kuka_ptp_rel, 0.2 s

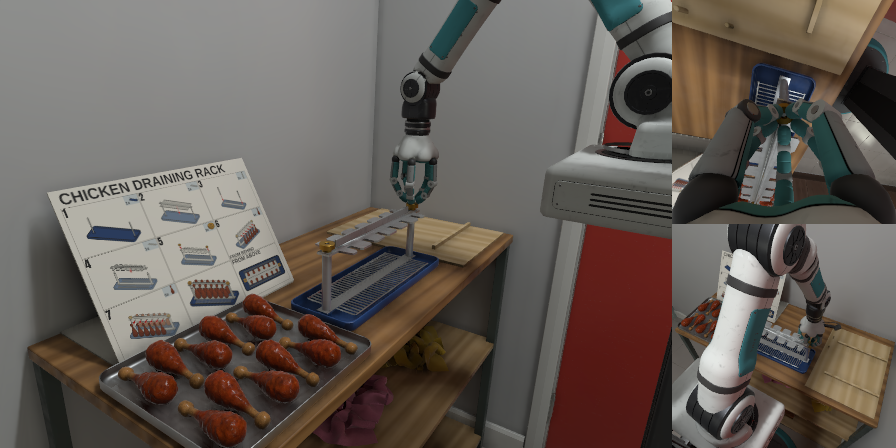R joints 5 26 119 0 35 -149, 513 -39 951, 0 0 -100, -80 59 0, 17, tips 0 -16 147, 16 -5 147, 10 14 146, -9 13 147, -16 -5 147. Torso joints 745. Base. Camera -10 964 1234, 57 -76 -30, -80 -60 2

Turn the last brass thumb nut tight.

PTP_REL {A1 -0.03, A2 0.21, A3 -0.19, A4 -0.12, A5 0.03, A6 -15.33}
GRIP(16.8)
